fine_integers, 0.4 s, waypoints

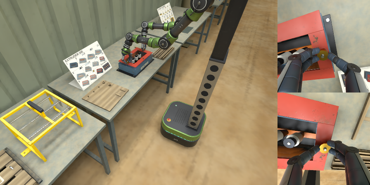R 624 -75 975, 1 -8 -100, 20 -98 8, 18, tips 0 -18 145, 12 17 146, -12 19 146. L 645 227 974, -4 -8 -100, 40 91 -9, 18, tips 0 17 144, 12 -18 146, -12 -17 146. Base. Camera -100 1384 1846, 34 -64 -68, -88 -48 1
62397,-7452,97470,30413,3034,48,1845,0,-1764,14476,1151,1685,14614,-1152,1895,14640,64538,22746,97360,-6379,-30476,1299,1797,0,1747,14400,1151,-1790,14598,-1152,-1729,14582,0,0,0

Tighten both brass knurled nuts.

62397,-7452,97470,30306,3928,72,400,0,-1145,14270,1152,1190,14512,-1151,1273,14532,64413,22766,97455,-6421,-30477,1299,308,0,1152,14201,1152,-1283,14397,-1152,-1228,14383,52,5,-1
